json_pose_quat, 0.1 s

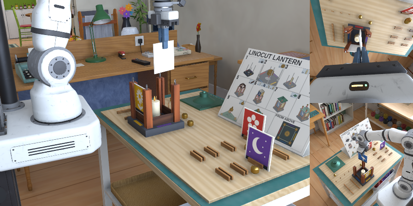R 466 114 1143, 0 -1 -100, 36 -93 1, 3. Base. Camera -30 -1060 1368, 34 88 -33, 93 -37 -3
{"arm": {"position": [0.466, 0.114, 1.143], "rotation": [0.003, 0.983, 0.181, -0.001], "gripper": 0.003}, "base": [0.000, 0.000, 0.000]}

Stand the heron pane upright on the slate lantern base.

{"arm": {"position": [0.438, 0.166, 1.144], "rotation": [0.001, 0.996, 0.092, -0.002], "gripper": 0.000}}
